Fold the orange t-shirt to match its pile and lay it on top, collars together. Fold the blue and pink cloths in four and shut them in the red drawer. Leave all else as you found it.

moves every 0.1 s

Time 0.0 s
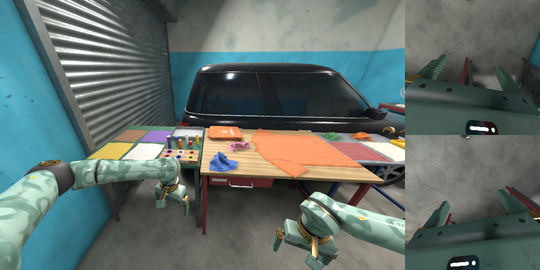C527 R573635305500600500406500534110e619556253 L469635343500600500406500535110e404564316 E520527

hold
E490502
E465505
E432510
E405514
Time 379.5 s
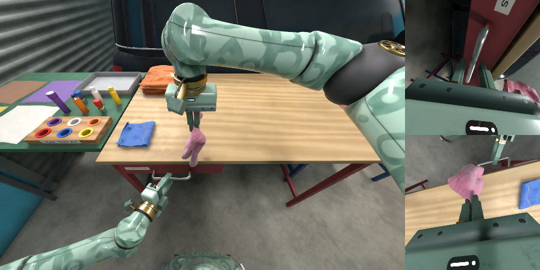C549 R493573319500600500400500501003e564527305 L468634310535528589500405530030e385597232 E500549

L504502509
L502501504
hold
hold
L500500500499500500490
hold
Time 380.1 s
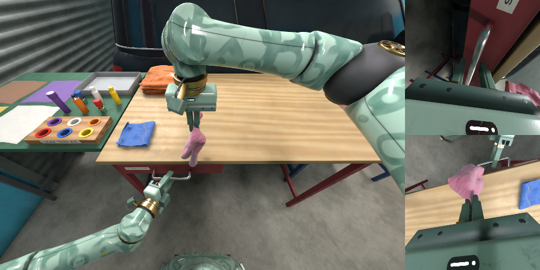C549 R493573320500600500400500501003e564527305 L469635313535529589500405531030e387598234 E500549

hold
L500499499
L500499499501500500480
hold
hold
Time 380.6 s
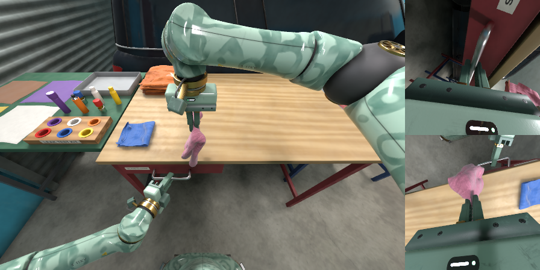C549 R493573320500600500400500501003e564527305 L469635313535529589499405531012e387598234 E500549

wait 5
L500499498
L500499496500500501500
L500499493
L500499490
L501499487
L501499485
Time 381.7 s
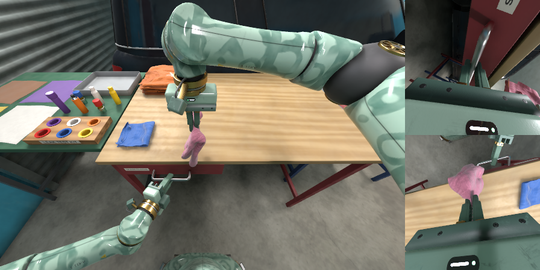C549 R493573319500600500400500501003e564527304 L469635311534528589499405531012e386598232 E500549

L501499484
L500499484e496496496
L500499487
hold
hold
L501499493
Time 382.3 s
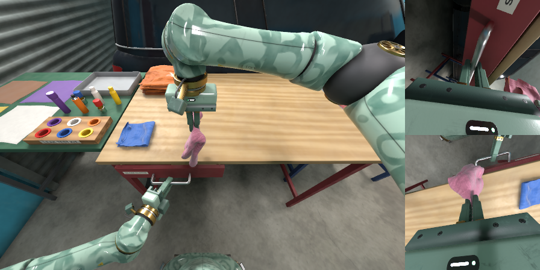C549 R493573320500600500400500501003e564527304 L469635308534528590499405531012e386597231 E500549

L500499488
L501499482
L501499478
L501499478
L501499478
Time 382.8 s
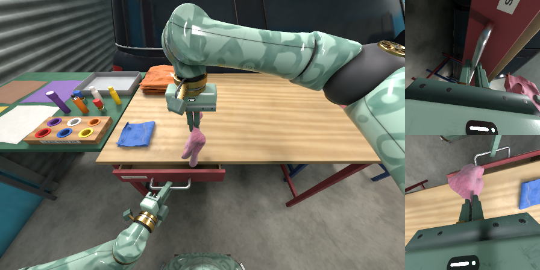C549 R493573319500600500400500501003e564527304 L469635302534528590499405530012e385597228 E500549

L501499479
L501499478
L501499478
L501499478499501501500
L501499479
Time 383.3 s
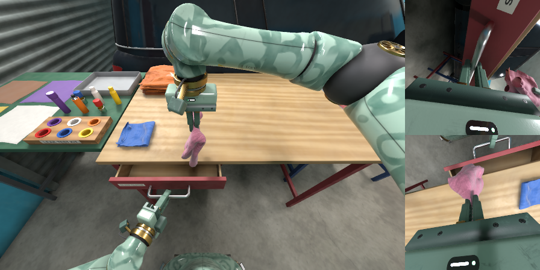C549 R493573319500600500400500501003e564527304 L469635294534528590499405530012e384596223 E500549

L501499479
L501500478
L501500478
L501500478
L501500478
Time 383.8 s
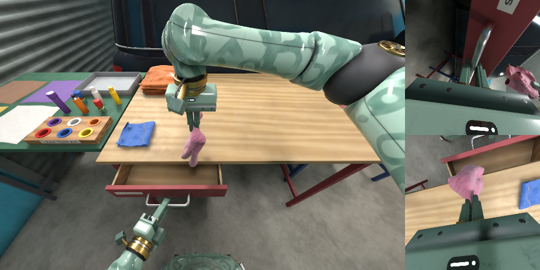C549 R493573320500600500400500501003e564527304 L469635287534528590499405530012e384595219 E500549

L501499478
L501500478
L501500479
L501500478e497496495
L501500479
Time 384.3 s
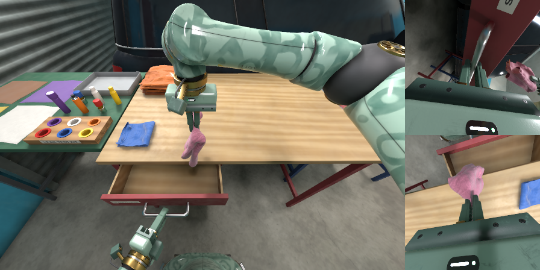C549 R493573320500600500400500501003e564527304 L468635279534528590499405530012e383593216 E500549

L501500484
hold
hold
hold
L501500490
L501500486
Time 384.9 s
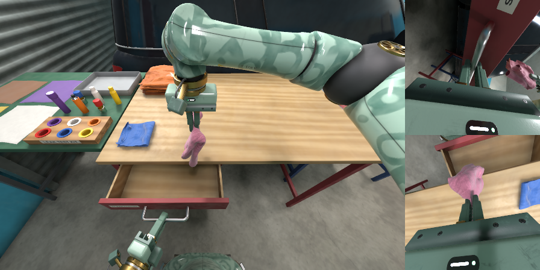C549 R493573319500600500400500501003e564527304 L468635276534528590499405530012e383593215 E500549

L501500484
L501500484
L501500484
L501500484
L501500484
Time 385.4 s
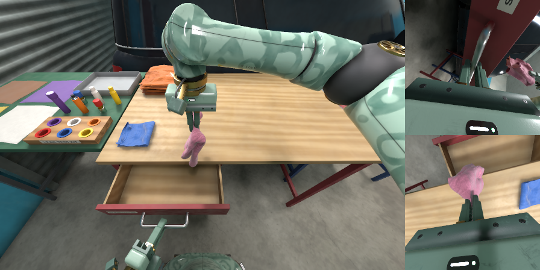C549 R493573319500600500400500501003e564527304 L468635271534528590499405530012e383592212 E500549

L501500485
L501500488
L501500491
hold
hold
L501500489
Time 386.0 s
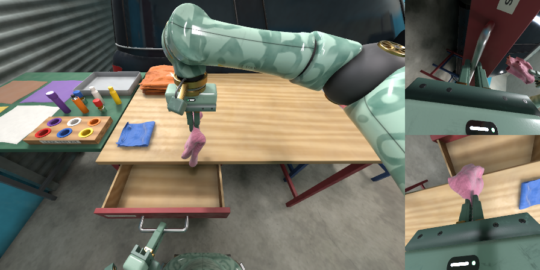C549 R493573319500600500400500501003e564527304 L468635269534528590499405530012e383592211 E500549

L501500486
L501500484
L501500484
L501500484
L501500484
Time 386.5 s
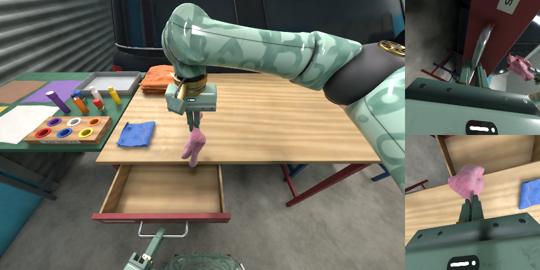C549 R493573319500600500400500501003e564527304 L468635265534528590499405530012e383591209 E500549

L501500484
L501500484
hold
L501500491
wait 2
L501500496
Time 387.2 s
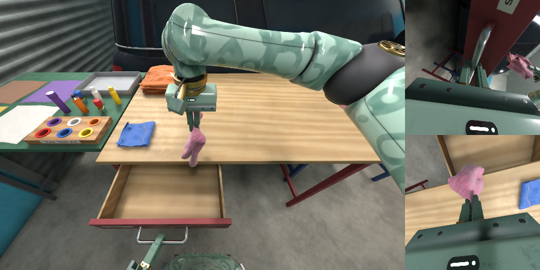C549 R493573319500600500400500501003e564527304 L468635262534528590499405530012e383590208 E500549

L501500499499501501518
hold
L500500500
hold
L499499499
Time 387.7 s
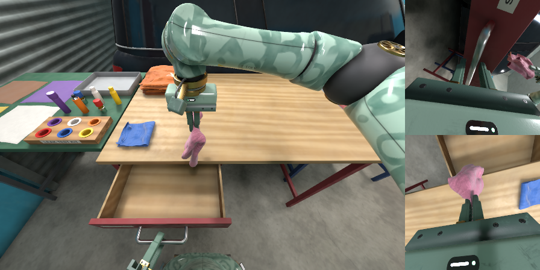C549 R493573320500600500400500501003e564527305 L468635262535529589500405531030e383590208 E500549

L497496491
L494494482
L491492475
L491491474
L494494482
